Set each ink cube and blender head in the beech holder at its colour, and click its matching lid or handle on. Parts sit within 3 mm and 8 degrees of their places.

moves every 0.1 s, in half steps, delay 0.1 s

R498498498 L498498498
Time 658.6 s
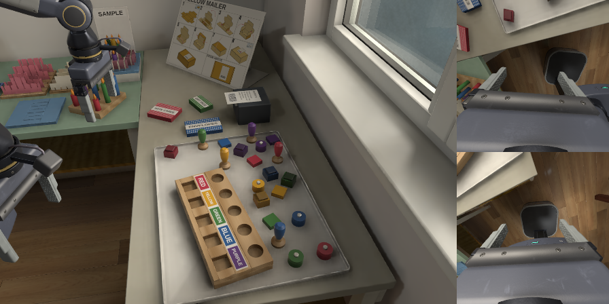C541 R419614339500600500484500401110e359526298 L418618435500600500484500401110e350525415

B502502496
B506505485
B513511470
B520516455
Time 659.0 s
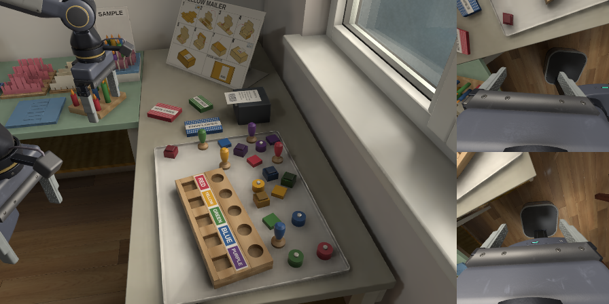C541 R421614338500600500482500402110e360526298 L422618434500600500482500402110e353525415

B526521443
B530523434
B534525427
B535526423
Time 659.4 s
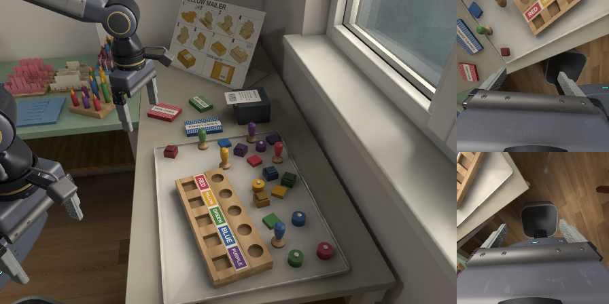C541 R431614328500600500466500406110e364526299 L449618423500600500466500406110e375525416

B534526424
B533525427
B530523434
B525519444
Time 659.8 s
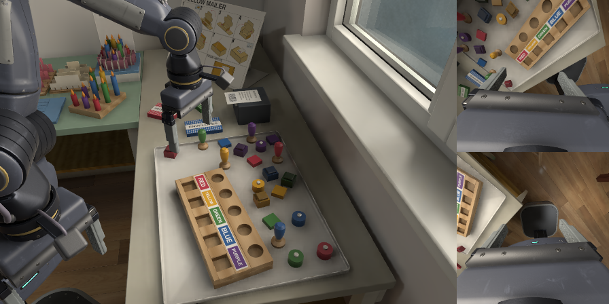C541 R442614313500600500446500416110e370526300 L480618402500600500446500416110e406525411

B519515456
B514511469
B507505485
hold
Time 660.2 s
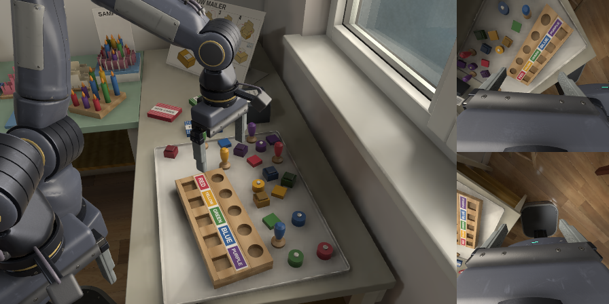C541 R447614304500600500437500422110e374525299 L494618388500600500437500422110e424525405

hold
hold
hold
hold
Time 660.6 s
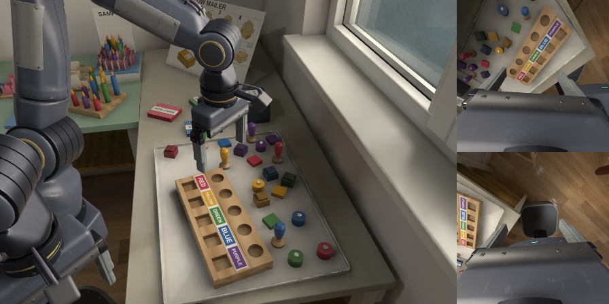C541 R447614304500600500437500422110e374525299 L494618388500600500437500422110e425525404

hold
hold
L511500520500500500460
L530502546500500500460
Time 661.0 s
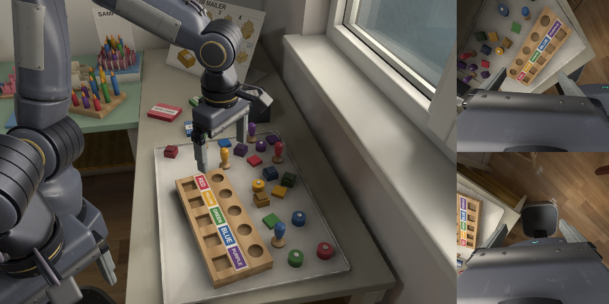C541 R447614304500600500437500422110e374526299 L494618388500600500437500422110e425525404

L548510569500500500460
L558518582
L561536589500500498460
L556552582500500498460
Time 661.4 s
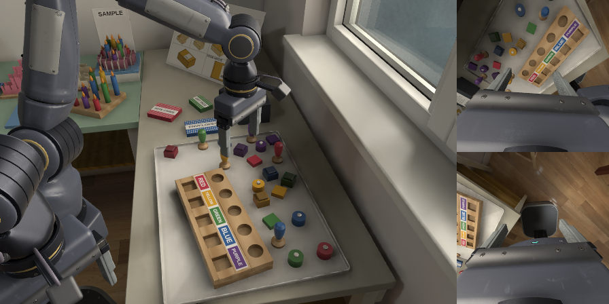C541 R447614304500600500437500422110e374526299 L505621403499600500437499422082e433527403

L545572568502500498470
L537588555
L524588535
L511580518
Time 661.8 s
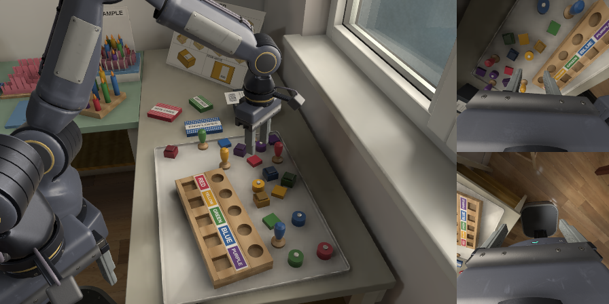C541 R447614304500600500437500422110e374526299 L514637416500600500437500422045e448534404

L503562508
L498540502
L498518500
hold
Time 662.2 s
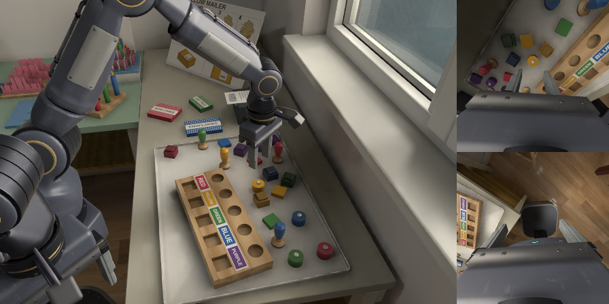C541 R447614304500600500437500422110e374526299 L515648418500600500437500422045e456539405

L498498498
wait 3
L496496499
hold
hold
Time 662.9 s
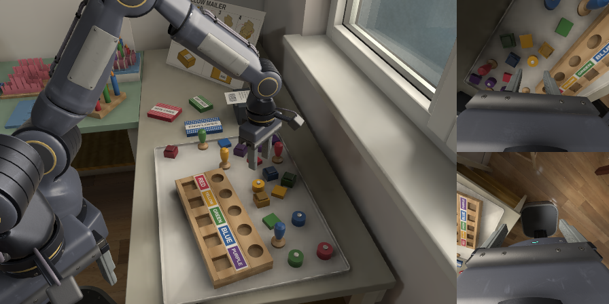C541 R447614304500600500437500422110e374526299 L515649418500600500437500422045e456539405

L496498501
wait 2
L498518500
L498540500
L496560501
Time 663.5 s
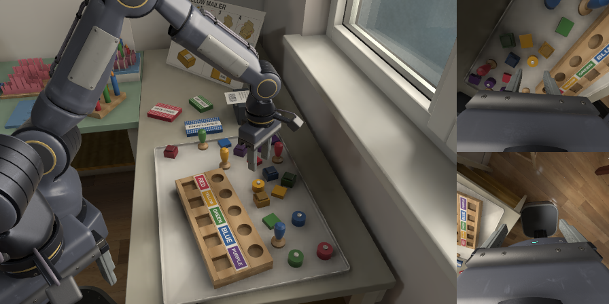C541 R447614304500600500437500422110e374526299 L515651418500600500437500422045e457539405

L498566498
L498562498
L498550498
L498534500
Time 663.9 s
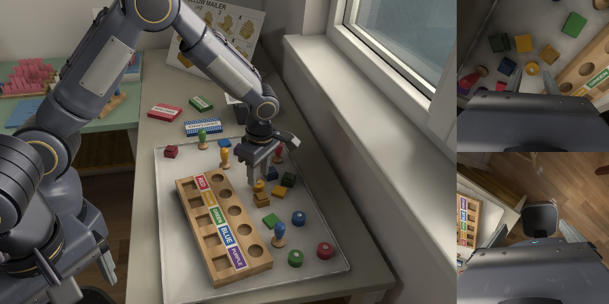C541 R447614304500600500437500422110e374526299 L515664418500600500437500422045e464545406

L498522500500500500483
L498512500
hold
hold
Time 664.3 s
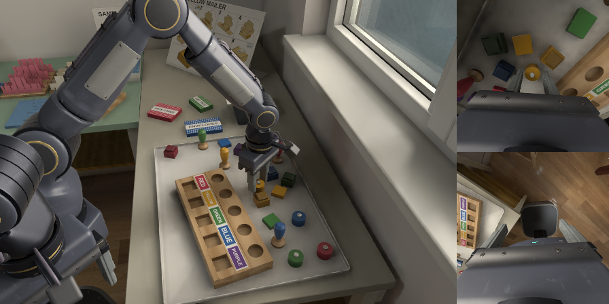C541 R447614304500600500437500422110e374526299 L515669418500600500437500422034e467549407

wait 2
L498498500500500500493
L498498500500500498504
hold
L498498498500500500500
L496488499
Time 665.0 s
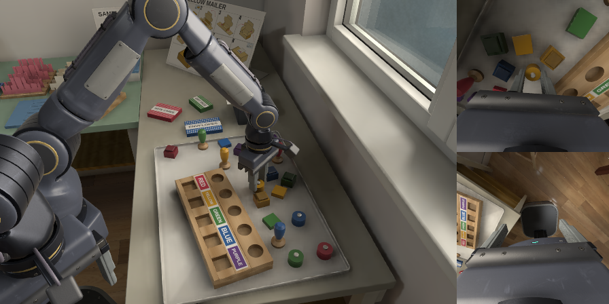C541 R447614304500600500437500422110e374526299 L515669418501600500437500422032e467549407

L491470495
L474456488
L450452476
L432460466
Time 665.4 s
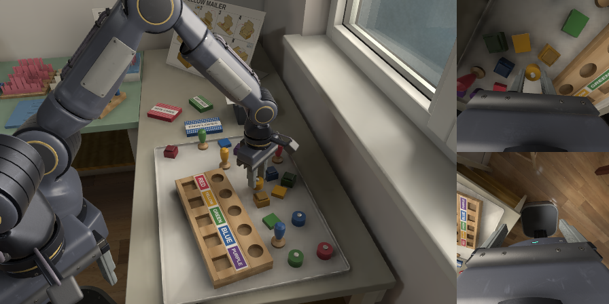C541 R447614304500600500437500422110e374526299 L513664417500600500437500422032e463545406

L425472461
L432486466
L441492473
L458498480
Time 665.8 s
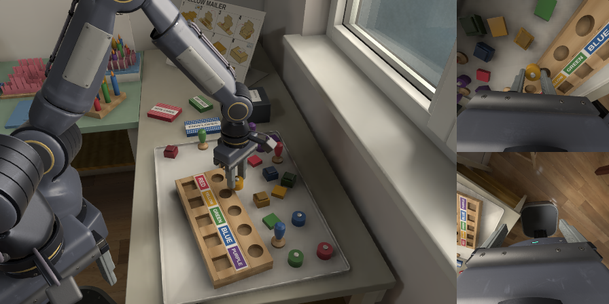C541 R447614304500600500437500422110e374526299 L499658410500600500437500422032e453536404

L473504486
L487506492
L493502497
hold
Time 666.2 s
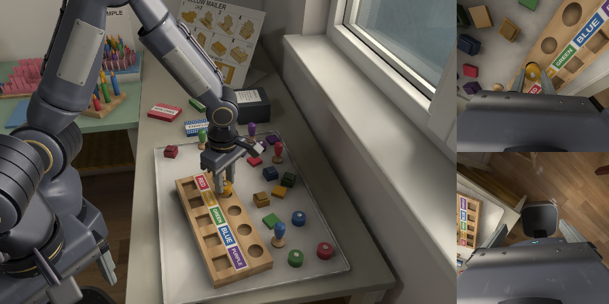C541 R447614304500600500437500422110e374526299 L493659406500600500437500422032e450534403

hold
L498502500
L498508502
L498512502
L498512500
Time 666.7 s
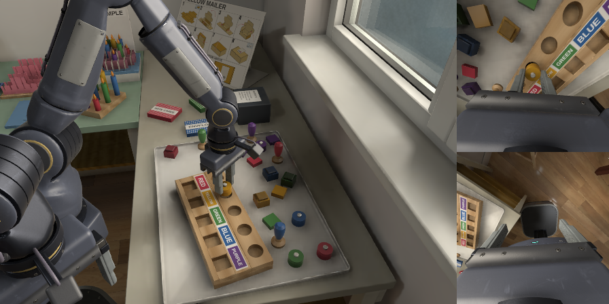C541 R447614304500600500437500422110e374526299 L493660407500600500437500422032e451535403

L498514500
L498514500
L498514500
L498510498
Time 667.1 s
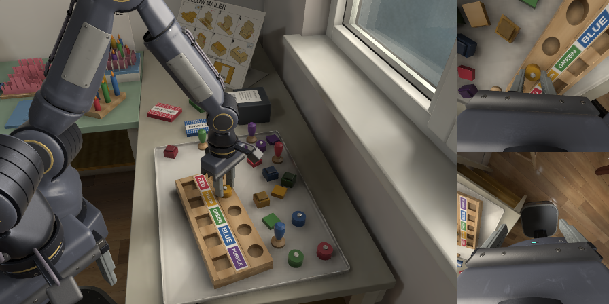C541 R447614304500600500437500422110e374526299 L493663407500600500437500422032e454537403

hold
L498500500
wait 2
L498500500500500500512
hold
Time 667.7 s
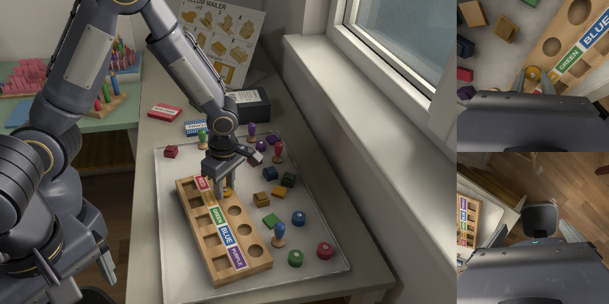C541 R447614304500600500437500422110e374526299 L493664407500600500437500422032e455537403

hold
hold
hold
hold
L498486498
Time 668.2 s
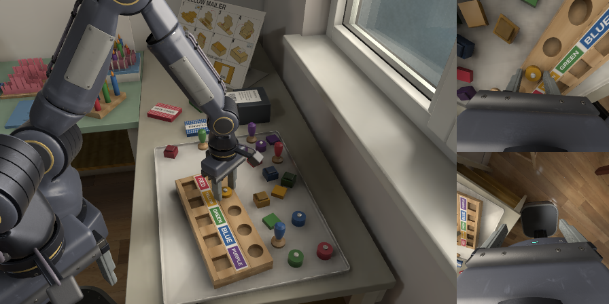C541 R447614304500600500437500422110e374526299 L493665407500600500437500422044e455538403

L500466498
L515450494500498498500
L538444484500496498500
L563454474500492500500
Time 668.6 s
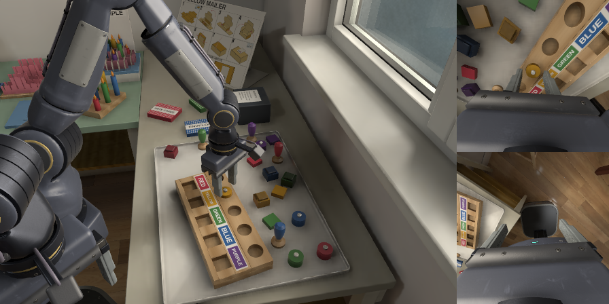C541 R447614304500600500437500422110e374526299 L495659406500600500437500422044e451535403

L582470467500490500500
L591488463500490500500
L595494460500490500500
L593498461500488500500
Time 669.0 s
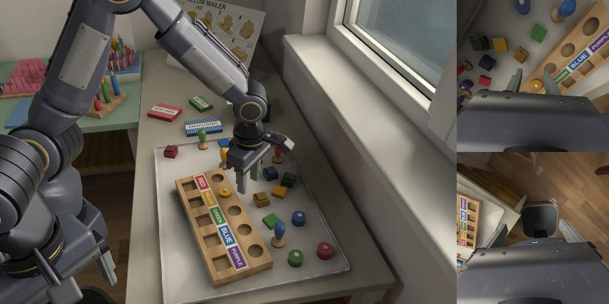C541 R447614304500600500437500422110e374526299 L510653400500600500442500418044e456537400

L591498461500488500500
L584500466500490498500
L574500470500492498500
L553504477500494498500
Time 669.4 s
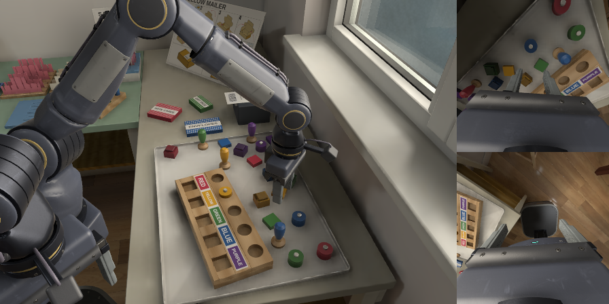C541 R447614304500600500437500422110e374526299 L529653393500600500449500414044e468546395

L530508487
L515508494
L504504499
hold
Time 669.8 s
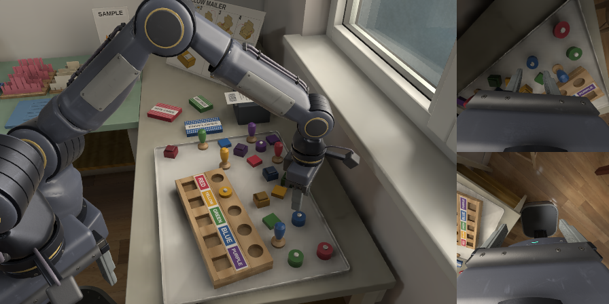C541 R447614304500600500437500422110e374525299 L538654389500600500451500413044e473551392

hold
hold
L498520498
L498542498
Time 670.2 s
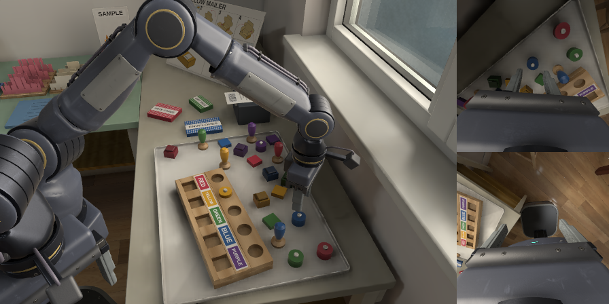C541 R447614304500600500437500422110e374525299 L538655389500600500451500413044e473551392

L498556500
L498552500
L496540501
L496526499500498500484
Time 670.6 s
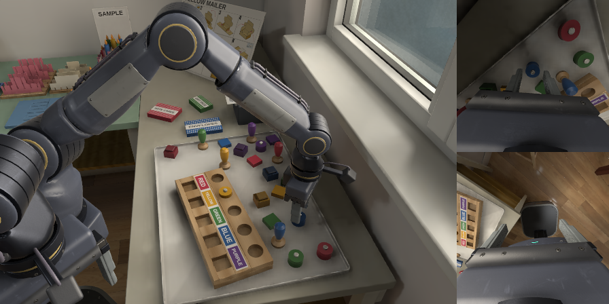C541 R447614304500600500437500422110e374526299 L538666389500600500451500413044e477556392

L498512500
L498504500
hold
L498498498500500500492
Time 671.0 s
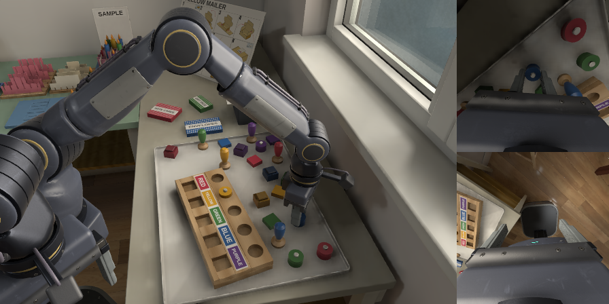C541 R447614304500600500437500422110e374525299 L538669390500600500452500412032e479558392

hold
hold
L498498498500502500504
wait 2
L498498500
hold
L496486501
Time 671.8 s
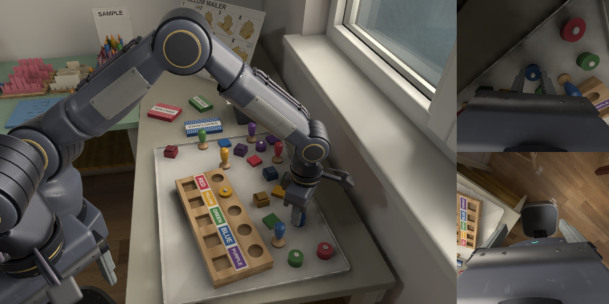C541 R447614304500600500437500422110e374526299 L538669389500600500451500413032e479558391

L494462499
L478436491
L453422483
L425430476
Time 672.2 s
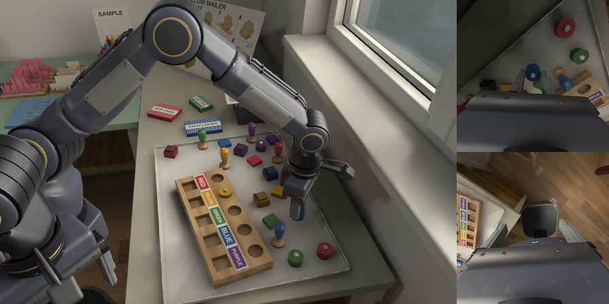C541 R447614304500600500437500422110e374525299 L535660388500600500451500413032e475554392

L406448470
L397472466
L397490464
L412510470
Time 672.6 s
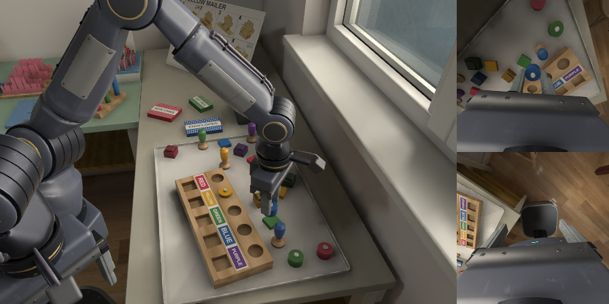C541 R447614304500600500437500422110e374526299 L517651382500600500451500413032e462540392

L434528478
L457534487
L481530493
L494520499
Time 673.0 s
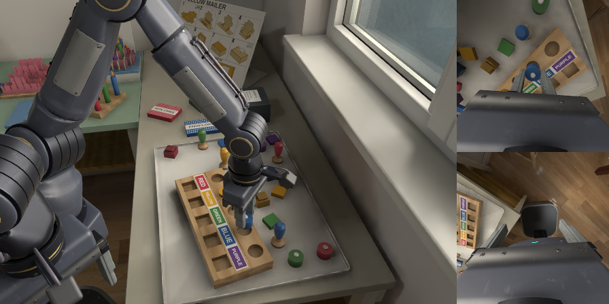C541 R447614304500600500437500422110e374526299 L505657378500600500451500413032e458536391

hold
hold
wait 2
L498502500
L498506500
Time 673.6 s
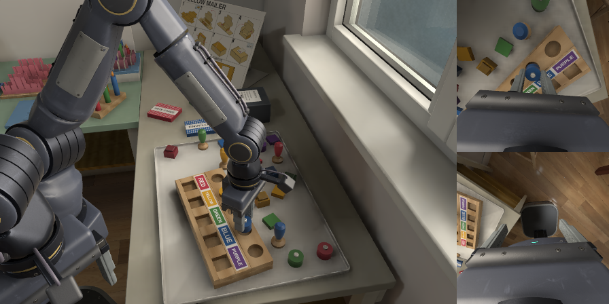C541 R447614304500600500437500422110e374526299 L505659378500600500451500413032e459538391

L498510500
L498512500
L498514500
L498516500
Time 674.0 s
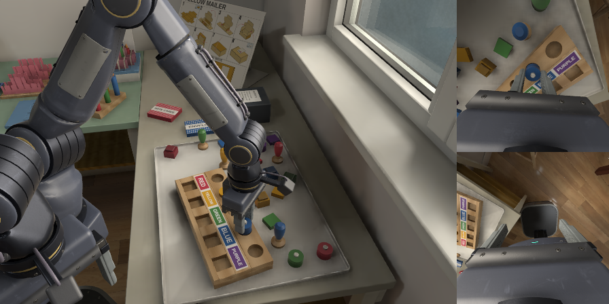C541 R447614304500600500437500422110e374526299 L505661378500600500451500413032e461539390

L498514498
L498510498
hold
L498500500
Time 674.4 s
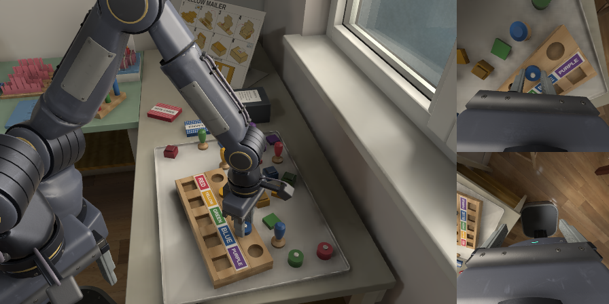C541 R447614304500600500437500422110e374526299 L505664378500600500451500413032e463540389

hold
hold
L498500500500500498512
hold
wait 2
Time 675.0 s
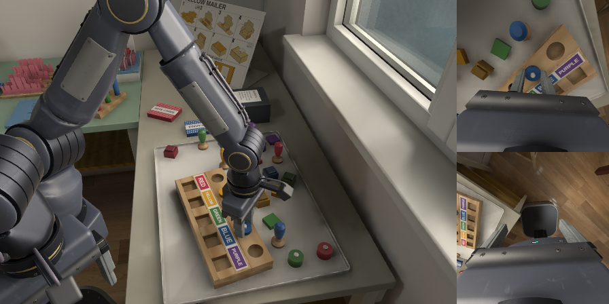C541 R447614304500600500437500422110e374526299 L505664378500600500451500413032e463540389

hold
hold
L498484498
L498464498
L509440492500496500500
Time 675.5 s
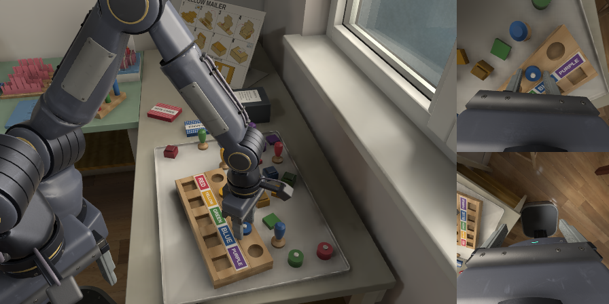C541 R447614304500600500437500422110e374526299 L505664378500600500451500413044e462540390

L528426483500494500500
L550428470500490500500
L568446457500488500500
L581468449500486500500
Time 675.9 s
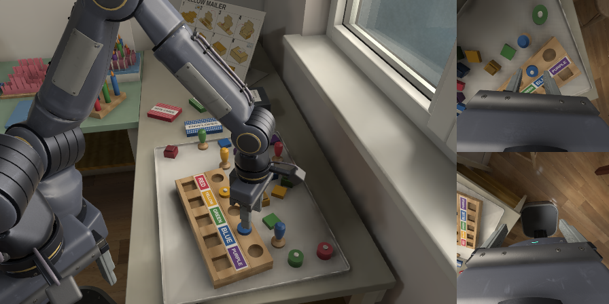C541 R447614304500600500437500422110e374526299 L510651375500600500455500411044e457536390

L585490446500484500500
L574510454500486500500
L557526465500490500500
L537534478500492500500
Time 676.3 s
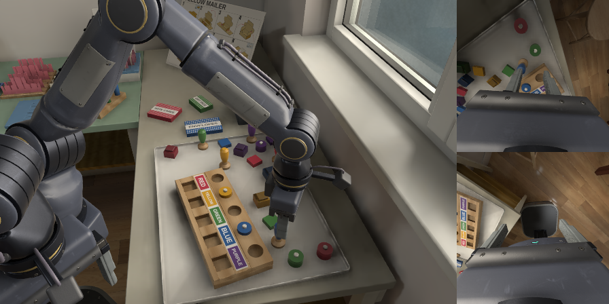C541 R447614304500600500437500422110e374526299 L527648365500600500464500407044e466543382

L517532489
L502522498
hold
hold
